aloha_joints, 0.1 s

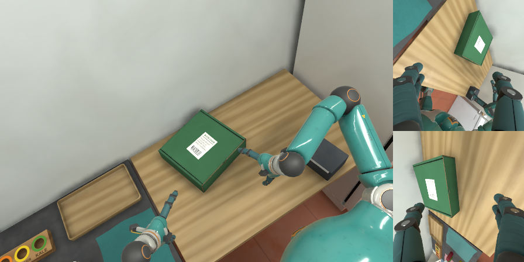R joints 132 53 -66 132 -99 95 97, 431 -19 188, 56 11 -82, -80 -17 -57, 126, tips 0 -75 145, 12 74 147, -12 74 147. L joints 86 134 -46 121 -31 56 -38, 422 320 251, 44 -51 -74, 47 -57 67, 126, tips 0 75 145, 12 -74 147, -12 -74 146. Torso joints 367. Base. Camera 53 297 1189, 52 -19 -83, -53 -83 -15
[1.502, 2.347, -0.800, 2.107, -0.548, 0.978, -0.668, 1.00, 0.000, 0.075, 0.145, 0.012, -0.074, 0.147, -0.012, -0.074, 0.146, 2.298, 0.921, -1.159, 2.299, -1.723, 1.663, 1.687, 1.00, 0.000, -0.075, 0.145, 0.012, 0.074, 0.147, -0.012, 0.074, 0.147, 0.367, 0.000, 0.000, 0.000]

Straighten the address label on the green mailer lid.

[1.507, 2.353, -0.805, 2.106, -0.543, 0.984, -0.674, 1.00, 0.000, 0.075, 0.145, 0.012, -0.074, 0.146, -0.012, -0.073, 0.146, 2.298, 0.929, -1.152, 2.320, -1.715, 1.667, 1.701, 1.00, 0.000, -0.076, 0.145, 0.012, 0.074, 0.147, -0.012, 0.074, 0.147, 0.367, 0.000, 0.000, 0.000]
